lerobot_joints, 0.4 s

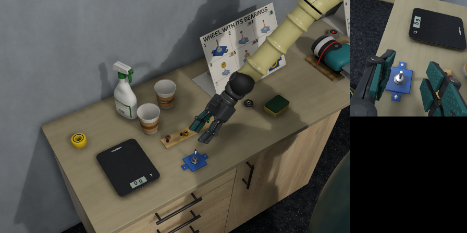R joints 143 26 24 126 57 -8 62, 645 -26 149, 26 65 -72, 90 -44 -7, 51. Torso joints 634. Base. Camera 188 761 1252, 39 -54 -75, -81 -58 0
{"j1.pos": 142.5, "j2.pos": 25.7, "j3.pos": 23.7, "j4.pos": 126.5, "j5.pos": 56.6, "j6.pos": -7.8, "j7.pos": 61.7, "grip.pos": 46, "t1.pos": 634.1, "forward.pos": 0.0, "left.pos": 0.0, "turn_left.pos": 0.0}

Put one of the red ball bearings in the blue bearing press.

{"j1.pos": 140.9, "j2.pos": 27.9, "j3.pos": 19.6, "j4.pos": 123.3, "j5.pos": 58.2, "j6.pos": -0.8, "j7.pos": 62.7, "grip.pos": 43, "t1.pos": 634.1, "forward.pos": 0.2, "left.pos": 0.0, "turn_left.pos": 0.0}
